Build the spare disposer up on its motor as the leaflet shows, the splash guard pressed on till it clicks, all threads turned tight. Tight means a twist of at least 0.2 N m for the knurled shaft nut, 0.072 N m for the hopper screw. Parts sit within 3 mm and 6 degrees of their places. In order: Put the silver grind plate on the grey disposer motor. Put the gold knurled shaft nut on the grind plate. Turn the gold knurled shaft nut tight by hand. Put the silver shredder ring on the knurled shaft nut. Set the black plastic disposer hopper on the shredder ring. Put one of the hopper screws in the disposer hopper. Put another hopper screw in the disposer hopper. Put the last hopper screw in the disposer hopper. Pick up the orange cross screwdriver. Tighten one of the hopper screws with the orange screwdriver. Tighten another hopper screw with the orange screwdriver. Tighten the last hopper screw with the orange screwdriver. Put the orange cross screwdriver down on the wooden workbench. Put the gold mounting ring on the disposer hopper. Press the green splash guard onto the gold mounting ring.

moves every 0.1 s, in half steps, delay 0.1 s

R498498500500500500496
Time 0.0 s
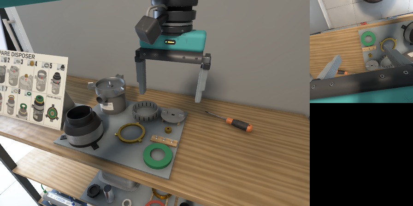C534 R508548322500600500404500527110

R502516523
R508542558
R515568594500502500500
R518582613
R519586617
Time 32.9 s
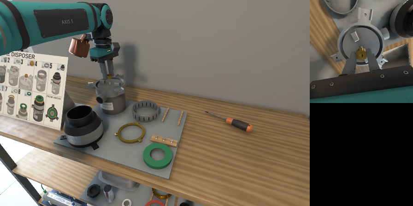C534 R449576408500600499452500412027

hold
hold
R503498496
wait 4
R500506498
R503516496
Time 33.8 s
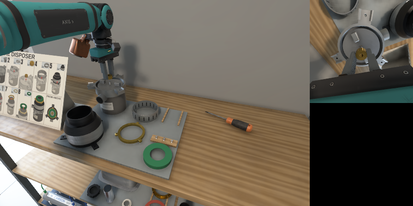C534 R449576407500600500452500412027

R503522496
R501522496
R500520498
R498520500
hold
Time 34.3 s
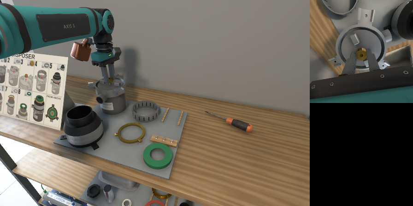C534 R449580407500600500452500412027

hold
R500500498
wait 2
R500500498500542500500
R500500498500586500500
R500500498502622500500
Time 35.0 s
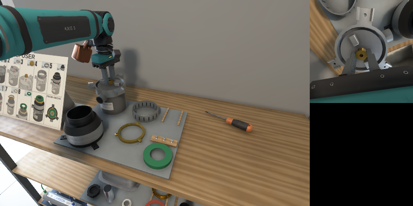C534 R449582407500600499444500417027

R500500498502632500500
R500500498502634500500
R500500498500636500500
R500500498500636500500
R500500498500636500500
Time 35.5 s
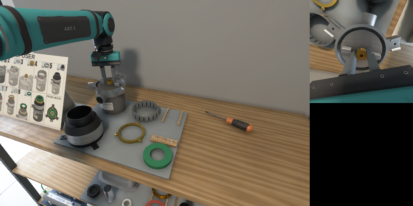C534 R449582407500600500400500495027

R500500498500636498500
R500500498500636500500
R500500498500636500500
R500500498500636500500
R500500498500636500500
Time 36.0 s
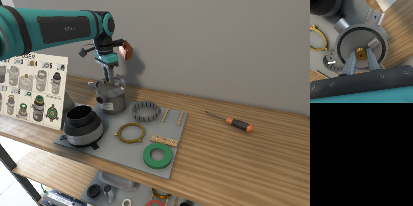C534 R449582407500600500438500579027

R500500498500636500500
R500500498500636500500
R500500498498636500500
R500500498498636500500
R500500498498636500500
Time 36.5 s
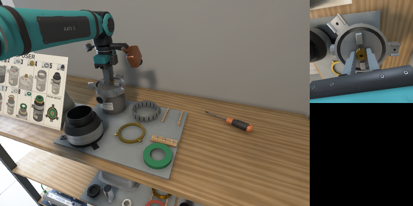C534 R449582407500600500529500596027

R500500498500636500500
R501500496500628500500
R501500496500594500500
hold
hold
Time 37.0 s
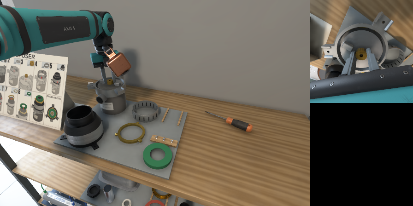C534 R449582407500600500591500542027

hold
hold
R500500498498502500510
R500500498498502500507
hold
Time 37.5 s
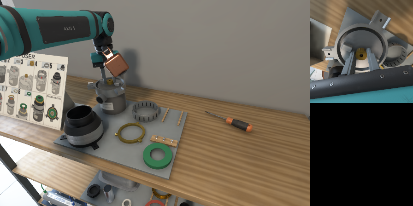C534 R449582407500600500593500538037

R500498498500500500500
R500494498500492500500
R500482498500456500500
R498468498500416500500
R498470498500384500500
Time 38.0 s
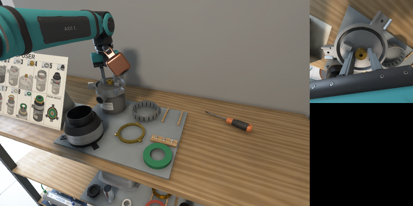C534 R450581407500600500588500548034

R498480498502370500500
R500492498502366500500
R500496498502364500500
R500496498500366500500
R498498498500366500500
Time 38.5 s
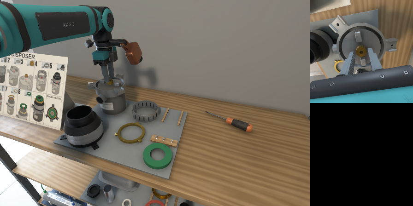C534 R449578407500600500516500599034

R498498498500366500500
R498498498500366500500
R500496498502366500500
R500496498502366500500
R500498498502364500500
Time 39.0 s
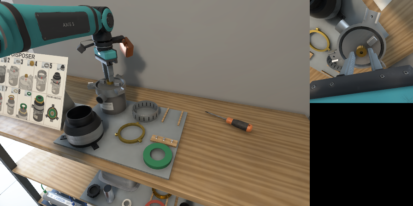C534 R449578407500600500429500570034

R500498498500364500500
R500498498500364500500
R500498498500366500500
R498498498500366502500
R498498498500366502500
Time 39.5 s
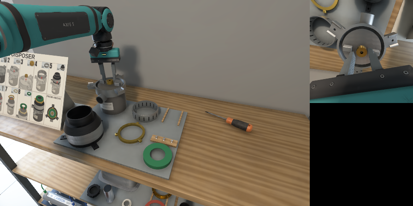C534 R449579407500600500402500482034

R500508498500366500500
R500518498500372500500
R500518498500408500500
R498512498500450500466
hold
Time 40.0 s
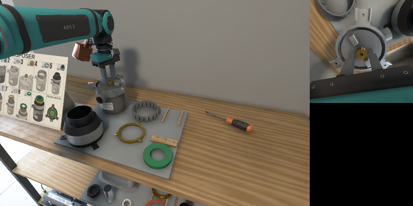C534 R449581407500600500449500414033

hold
hold
R500498498500508500500
R500498498500542500500
R500498498500584500500
R500498498500618500500
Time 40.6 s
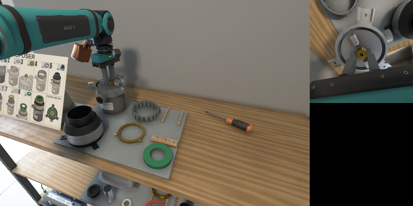C534 R449581407500600500448500415026

R500498498500630500500
R500498498500634500500
R500498498500634500500
R500498498500634500500
R500498498502634500500
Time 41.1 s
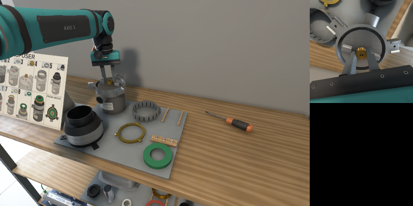C534 R449581407500600500401500486026

R500498498502634500500
R500498498500636498500
R500498498500636500500
R500498498500634500500
R500498498500634500500
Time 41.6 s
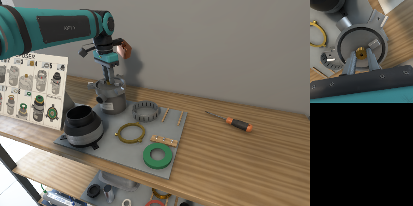C534 R449581407500600500432500573026

R500498498500634498500
R500498498500634498500
R500498498498634500500
R500498498500634500500
R500498498500636500500
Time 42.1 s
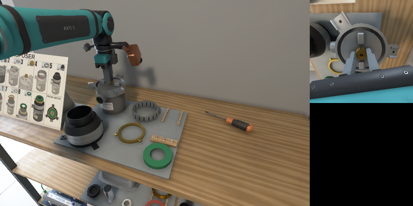C534 R449581407500600500520500598026

R501498496500636500500
R501498496498628500500
R501498496498592500500
R501498496498550500500
hold
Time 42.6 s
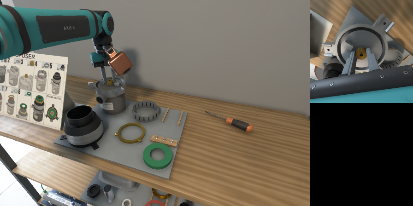C534 R449582407500600500589500545026

hold
hold
R501498496500500500510
R501498496500500500508
hold
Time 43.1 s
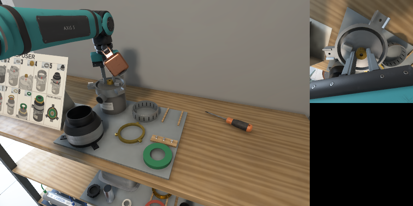C534 R449582407500600500593500538027

hold
R500496500500492500500
R500486500500456500500
R500476498500416500500
R498476498500382500500
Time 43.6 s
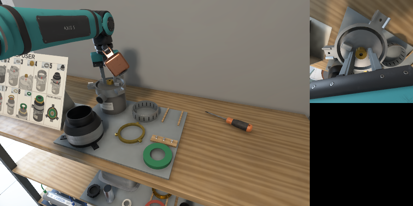C534 R450581407500600500591500542034

R498486498500370500500
R498494498500366500500
R500498498500366500500
R500496498500366500500
R500496498502366500500
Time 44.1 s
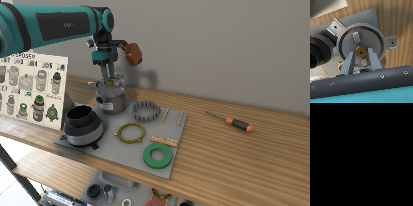C534 R449579407500600500525500597034

R498496498502366500500
R498498498502364500500
R498498498500364500500
R500498498500364500500
R500498498500366500500
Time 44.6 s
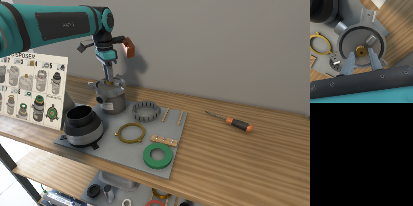C534 R449579407500600500435500576034

R500496498502366500500
R500496498502366500500
R500498498500366500500
R500498498500366500500
R498500498500366500500
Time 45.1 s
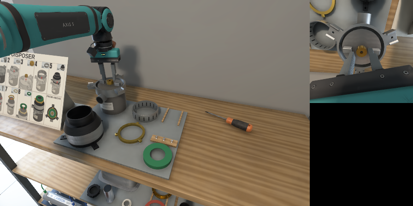C534 R449579407500600500400500491034

R498508498500366502500
R498518498500372502500
R500520498500408502500
R500512498500450500466
hold
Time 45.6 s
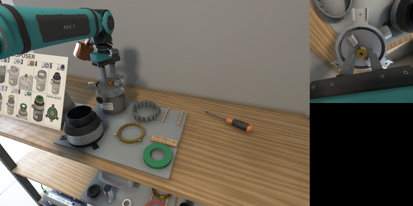C534 R449581407500600500446500416034

hold
R498496498500500500500
R498496498500506500500
R500496498500542500500
R500496498500584500500
R500496498500618500500
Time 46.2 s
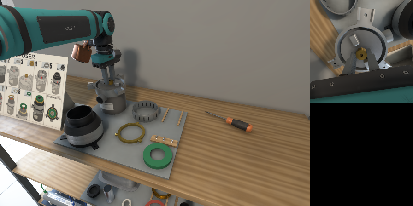C534 R449582407500600500448500415027

R500496498500630500500
R500496498500634500500
R500496498500634500500
R500496498500634500500
R500496498500634500500
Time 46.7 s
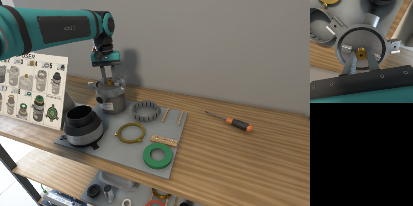C534 R449582407500600500401500486027

R500496498500636500500
R500496498500636500500
R500496498500636500500
R500496498500634500500
R500496498500634498500
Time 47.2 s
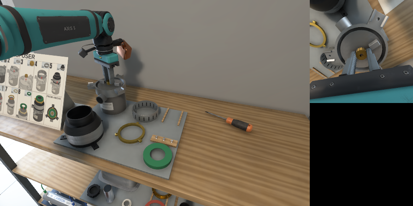C534 R449582407499600500432500573026

R500496498500634498500
R500496498500634500500
R500496498498634500500
R500496498498634500500
R501496496498634500500
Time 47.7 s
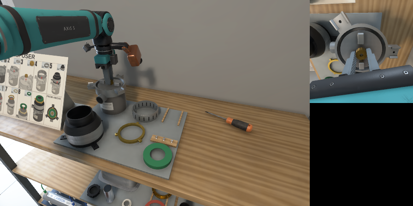C534 R449582407500600501520499598026

R501496496500636500500
R501496496500628500500
R501496496500592500500
R501496496498550500500
hold
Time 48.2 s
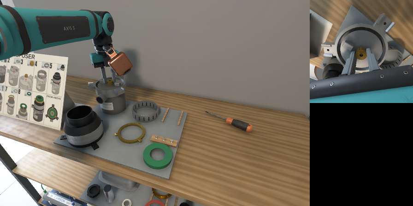C534 R449582407500600501589499545026

hold
hold
R500496498500500500500
hold
hold
R501496496500500500510
R501496496500500500508
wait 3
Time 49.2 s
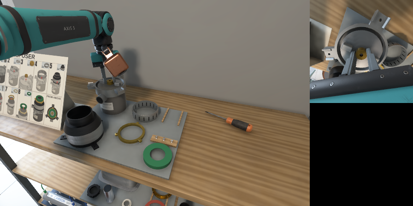C534 R449582407500600500593500537026

R500498498
R500492500500476500500
R500482500500436500500
R498476498500396500500
R498480498500374500500
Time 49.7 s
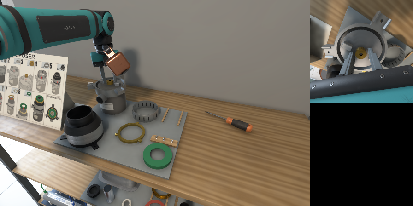C534 R450581407500600500588500547034

R498490498500366500500
R500496498500366500500
R500498498500366500500
R500498498500366500500
R498496498500366500500
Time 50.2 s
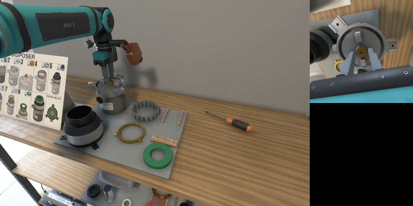C534 R450579407500600500516500599034

R498496498502366500500
R498496498502366500500
R500498498502364500500
R500498498500364500500
R500498498500366500500
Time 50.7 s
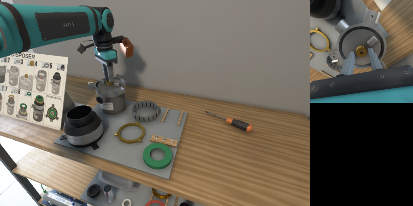C534 R449579407500600500429500570034

R500498498500366500500
R500498498500366502500
R500498498500366502500
R500498498500366502500
R498502498500366500500
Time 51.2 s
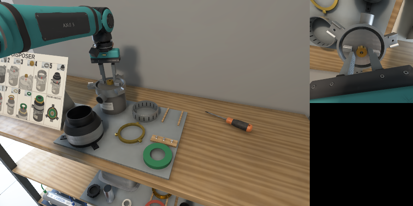C534 R449579407500600500402500482034

R498514498500366500500
R498518498500388500500
R500516498500428500500
R500506498500468502466
hold
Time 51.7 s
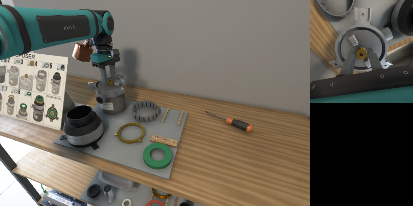C534 R449582407500600500449500414034

hold
hold
R498498498500524500500
R498498498500564500500
R498498498500602500500
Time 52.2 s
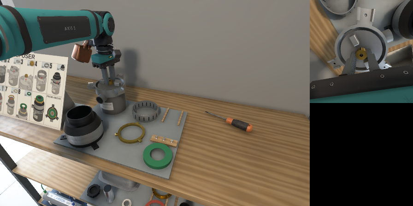C534 R449582407500600500447500415027

R500498498500626500500
R500498498500632500500
R500498498500634500500
R500498498500634500500
R500498498500634500500
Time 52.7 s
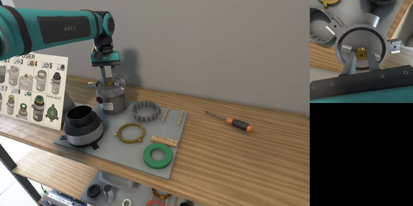C534 R449582407500600500401500486027

R500498498500634500500
R500498498500636500500
R500498498500636500500
R500498498500636500500
R500498498500634500500
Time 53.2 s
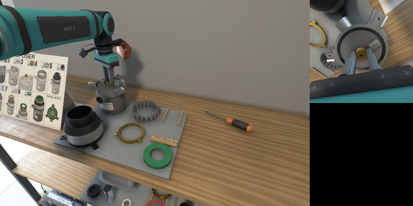C534 R449582407500600500432500573027

R500498498500634500500
R500498498500634500500
R500498498500634500500
R502498498498634500500
R502498498498634500500
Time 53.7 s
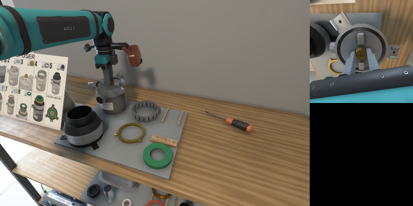C534 R449582407500600500520500598027

R503498496498636500500
R501498496500636500500
R501498496498612500500
R501498496498570500500
hold
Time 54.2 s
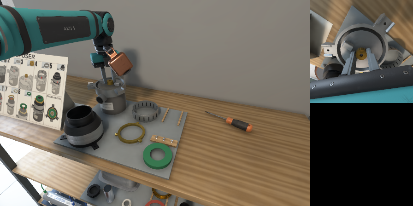C534 R449582407500600500589500545027

hold
R501498496500502500500
hold
hold
R501498496500498500510
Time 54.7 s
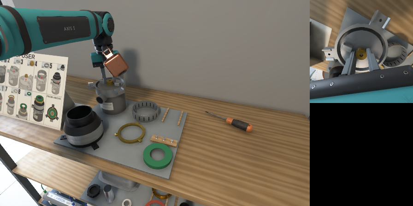C534 R449582407500600500593500537027

R501498496500498500507
hold
hold
R500496500500492500500
R500486498500458500500
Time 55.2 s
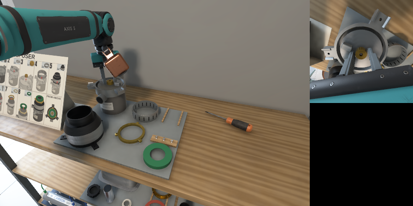C534 R450582407500600500593500538034

R500476498500416500500
R498476498500384500500
R498484498500370500500
R498494498500366500500
R500496498500364500500
